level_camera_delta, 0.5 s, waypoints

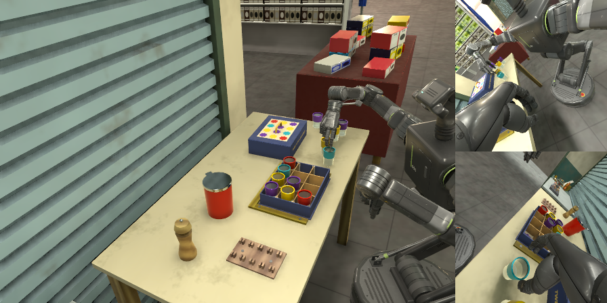R 428 834 1398, -1 100 0, -48 0 -87, 68, tips 15 5 125, 24 88 126, 6 88 125, -10 40 66, -21 39 60. L 412 778 829, -1 100 0, -47 0 -89, 10, tips 14 -35 124, 24 -60 125, 6 -59 125, -10 -40 66, -22 -39 60. Base. Camera 970, -4 52 85, 100 8 0

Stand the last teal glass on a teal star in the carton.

R497501501500500499501t500500500i500500500m500499500r500500500l500500499 L496501501500500500501t500500500i500500500r500500500l500500500 B502500501
